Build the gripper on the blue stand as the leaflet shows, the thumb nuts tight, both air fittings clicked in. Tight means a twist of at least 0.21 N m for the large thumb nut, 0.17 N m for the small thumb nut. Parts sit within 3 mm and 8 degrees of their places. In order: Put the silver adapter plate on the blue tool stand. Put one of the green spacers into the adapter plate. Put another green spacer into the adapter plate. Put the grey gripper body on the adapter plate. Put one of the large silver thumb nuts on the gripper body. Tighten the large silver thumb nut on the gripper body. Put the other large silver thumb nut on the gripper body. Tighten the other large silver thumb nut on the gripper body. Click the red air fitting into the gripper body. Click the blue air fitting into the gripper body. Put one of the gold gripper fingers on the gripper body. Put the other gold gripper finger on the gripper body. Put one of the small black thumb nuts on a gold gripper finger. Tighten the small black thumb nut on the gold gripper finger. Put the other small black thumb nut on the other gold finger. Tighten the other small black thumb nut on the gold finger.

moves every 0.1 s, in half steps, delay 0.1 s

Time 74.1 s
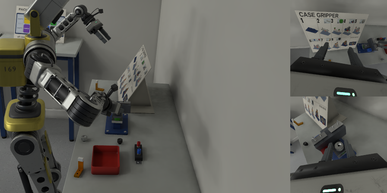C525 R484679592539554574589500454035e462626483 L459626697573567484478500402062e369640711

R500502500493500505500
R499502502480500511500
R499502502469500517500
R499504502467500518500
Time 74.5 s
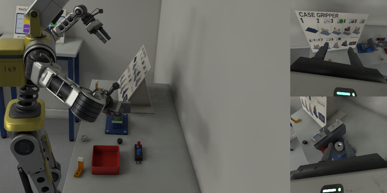C525 R484679592534566567589500454035e467620487 L459626697573567484478500402062e369640711

R500504500465500517500
R500504500464500518500
R500502500464500518500
R500502500466500519500
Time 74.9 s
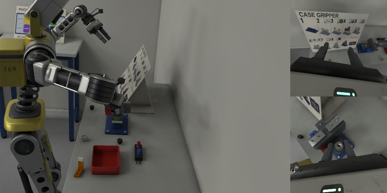C525 R484680592526582550589500454035e474612495 L459626697573567484478500402062e369640711

R498504499466500519500
R498504496466500519500
R497504494467500518500
R497504494467500518500
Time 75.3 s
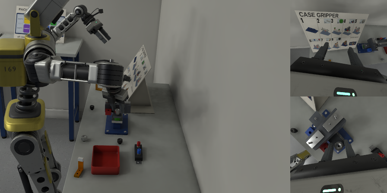C525 R484681591513596525589500454035e480601511 L459626697573567484478500402062e369640711

R496502495465500517500
R496502495467500518500
R496502495473500514500
hold
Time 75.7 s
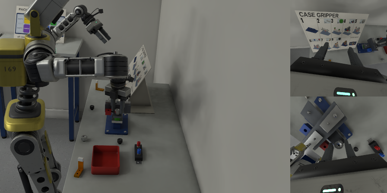C525 R483681591502600504589500454035e483599520 L459626697573567484478500402062e369640711

hold
R500500500
hold
R500500500500500500465
R500500500
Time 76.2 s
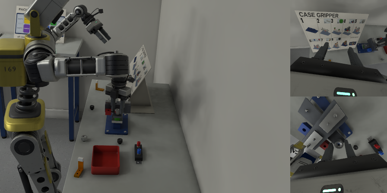C525 R483681590500600500589500454035e483599523 L459626697573567484478500402062e369640711

hold
hold
R500500500500524500500
R500502500500566500500
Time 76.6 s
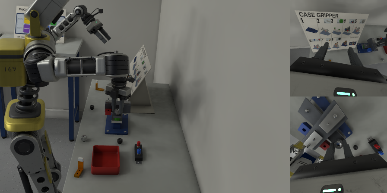C525 R483681590500600500586500449026e483599523 L459626697573567484478500402062e369640711

R500502500500596500500
R500502500500604500500e500496504
R501502498500606500500
R501502498500608500500
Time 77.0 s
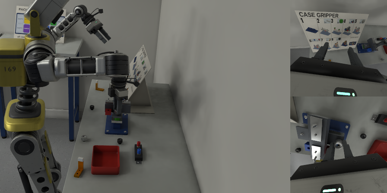C525 R483681591500600500530500404026e483599523 L459626697573567484478500402062e368640711

R501502498500608500500e500496504
R501502498500606500500
R501502498500606500500e499492502
R501502498500608500500
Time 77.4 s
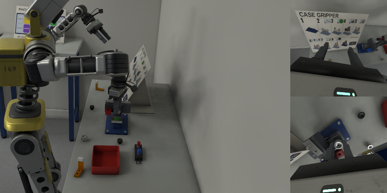C525 R483681591500600500462500407026e483598524 L459626697573567484478500402062e368640711

R501502498500608500500e499492502
R502502497500606500500
R502502497500606500500e499494502
R502502497500608500500
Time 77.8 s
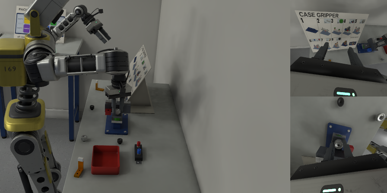C525 R483681591500600500408500461026e483597525 L459626697573567484478500402062e368640711

R499502497500608500500e498490503
R499502497500606500500
R499502497500606500500e498490503
R499502497500608500500
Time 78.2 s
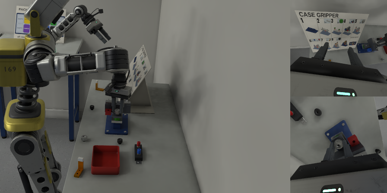C525 R483681591500600500407500538026e483596525 L459626697573567484478500402062e369640711

R499502497499608502500e499492502
R499502497499606502500
R499502497500606500500e498490503
R498502499500606500500
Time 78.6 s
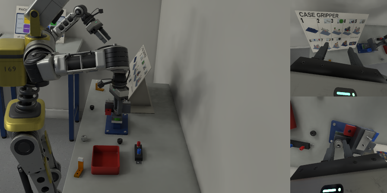C525 R484681591500600500471500596026e483593526 L459626697573567484478500402062e369640711

R498502499500606500500e498488508
R498502499500606500500
R498502499500608500500e497486510
R498502499500608500500
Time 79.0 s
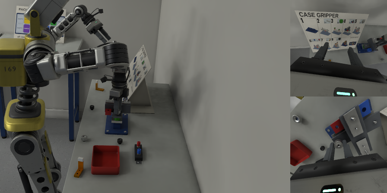C525 R484681590500600500537500593026e482592527 L459626697573567484478500402062e369640711

R498502499500606500500
R497502501500606500500e498488508
R497502501500584500500
R499502502500542500500
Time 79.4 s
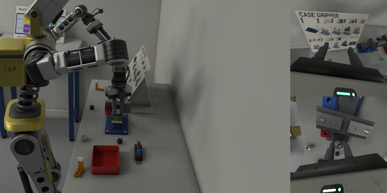C525 R483682590500600500591500540026e482589529 L459626697573567484478500402062e369640711

hold
hold
R500500500500500500500
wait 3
R500500500500500500510
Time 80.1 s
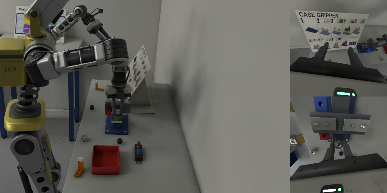C525 R483682590500600500595500530026e481588529 L459626697573567484478500402062e368640711

R500500500500500500509
hold
hold
R500500500500496500500
R500500500500464500500
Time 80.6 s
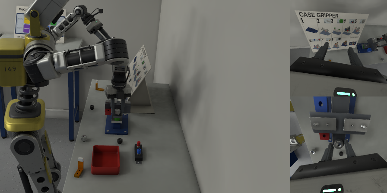C525 R483682590500600500595500530035e481588529 L459626697573567484478500402062e368640711

R500500500500424500500
R500502500500400500500e503512495
R500502500500394500500
R499500502500394500500
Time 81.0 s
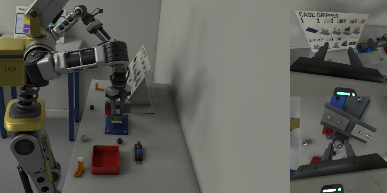C525 R483682590500600500572500570035e482590528 L459626697573567484478500402062e368640711

R500500500500396500500e502510497
R500500500499396502500
R500500500500394500500
R500500500500394500500e501508494
